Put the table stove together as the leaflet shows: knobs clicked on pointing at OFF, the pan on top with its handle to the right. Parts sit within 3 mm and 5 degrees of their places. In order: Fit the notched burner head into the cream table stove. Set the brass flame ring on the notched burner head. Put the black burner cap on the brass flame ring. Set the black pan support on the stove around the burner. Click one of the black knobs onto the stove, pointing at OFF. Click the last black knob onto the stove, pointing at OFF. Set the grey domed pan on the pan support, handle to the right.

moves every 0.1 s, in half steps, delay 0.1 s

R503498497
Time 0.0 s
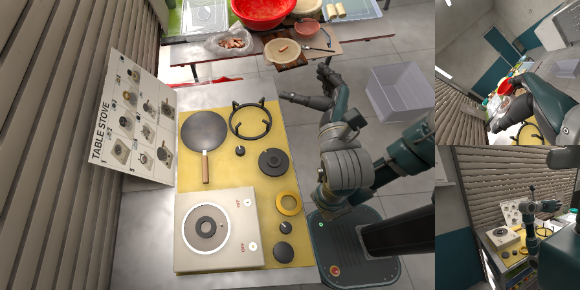C562 R538612340441515579580500560096t515488623i521606624m504606625r487607622l472604602e565686290

R504494499
R504480499e500482500
R501464497e501466502
R503452497e498454501
R503448497e495452498
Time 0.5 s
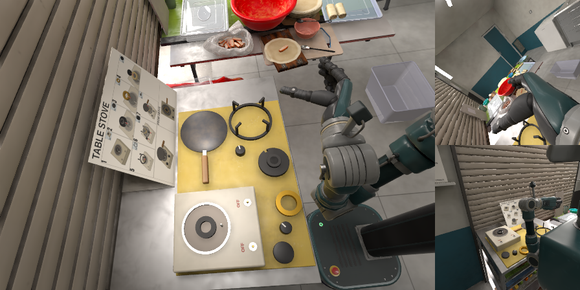C562 R538605340441515579580500560096t515488623i521606624m504606625r487607622l472604602e564679289

R502448499e495452498
R502454499e498456501
R504462499e505462502
R503476497e513474506
R503490497
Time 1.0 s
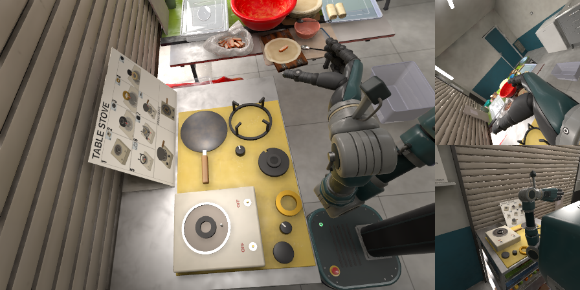C562 R538594340441515579580500560096t515488623i521606624m504606625r487607622l472604602e565668289

hold
hold
hold
hold
B497502501
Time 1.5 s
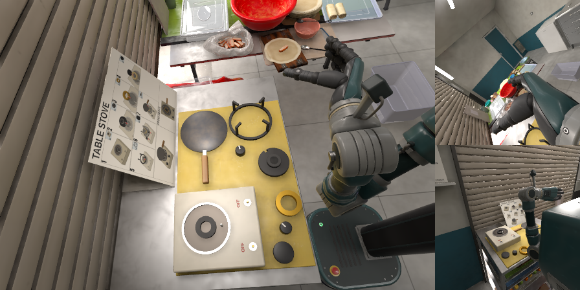C562 R538594340441515579580500560096t515488623i521606624m504606625r487607622l472604602e565668290

B488508506
B475518513
B463526520
B456530523
B457529522
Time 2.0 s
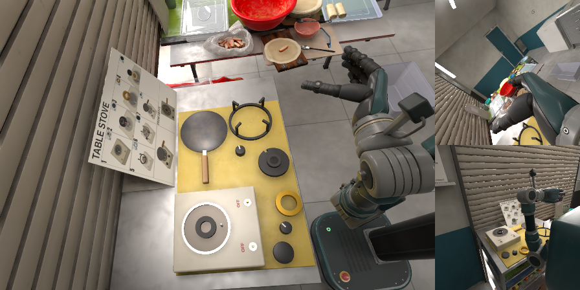C562 R550594326437515576577500564096t515488623i521606624m504606625r487607622l472604602e579668278

B465524518
B477516512
hold
hold
hold
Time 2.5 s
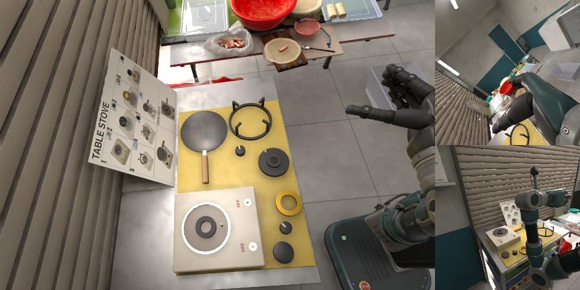C562 R559594317434515574574500567096t515488623i521606624m504606625r487607622l472604602e590668270

hold
hold
hold
hold
hold
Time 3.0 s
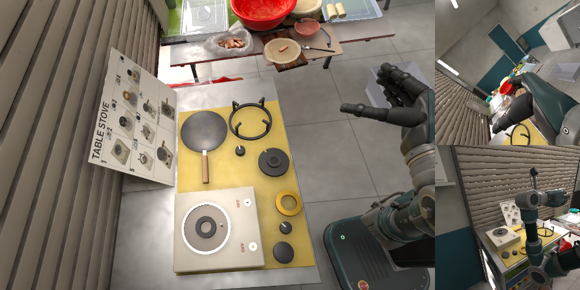C562 R559594318434515574574500567096t515488623i521606624m504606625r487607622l472604602e590668270

hold
Rt500499499i500502499
Rt500492497i500509496m500505498r500502499
Rt498485492i500518489m500512493r500509495l499505497
Rt499480488i500521486m500520487r500516490l499511492
